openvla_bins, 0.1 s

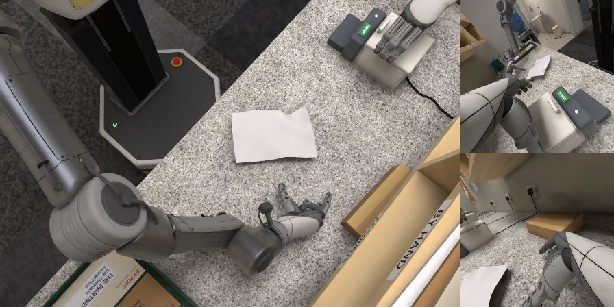R 183 92 920, 15 -58 80, 97 23 -2, 68, tips 9 -6 134, 16 109 135, 7 48 80, -11 43 71. L 407 -293 902, 1 23 97, 68 -72 16, 104, tips 6 36 117, 25 -138 116, 7 -138 117, -11 -139 112. Camera 953, -1 -23 -97

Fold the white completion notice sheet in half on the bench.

128 128 128 128 128 128 168 128 128 128 128 128 128 128 128 128 128 128 128 128 125 117 128 128 128 255 128 128 128 128 128 128 128 128 128 128 128 128
